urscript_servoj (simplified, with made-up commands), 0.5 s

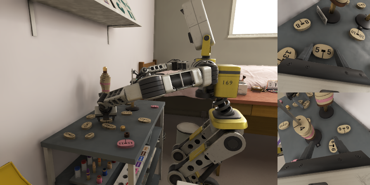R joints 89 55 -98 92 -60 45 -46, 529 -159 99, 26 66 -71, 93 -37 0, 65. L joints 83 50 -105 78 -49 37 -60, 568 200 21, 33 -63 -71, -88 -47 0, 70. Torso joints 285. Base. Camera 128 1033 391, 27 -93 -23, -96 -28 0
right: servoj([1.5494, 0.9566, -1.7085, 1.6135, -1.0551, 0.7824, -0.7947])
right: rq_move(104)
left: servoj([1.4528, 0.8792, -1.8306, 1.3596, -0.8592, 0.6515, -1.0490])
left: rq_move(94)
set_torso([0.285])
set_base([0.000, 0.000, 0.0000])

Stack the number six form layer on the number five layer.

right: servoj([1.5184, 0.9265, -1.7655, 1.5680, -1.1766, 0.6276, -0.6112])
left: servoj([1.9142, 0.8505, -2.1702, 1.6871, -1.1860, 0.4481, -0.2554])
left: rq_move(97)
set_base([0.000, 0.000, 0.0003])
